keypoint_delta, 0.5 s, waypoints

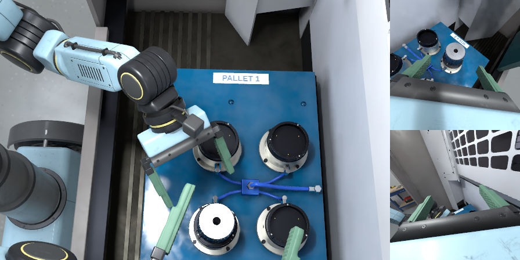R 47 481 67, 36 7 93, 93 5 -37, 110. L 5 764 166, 37 65 -66, -87 0 -49, 110. Camera 928, 0 95 32, 100 0 0

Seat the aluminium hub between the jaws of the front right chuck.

R500500500 L500498502499501500499501499
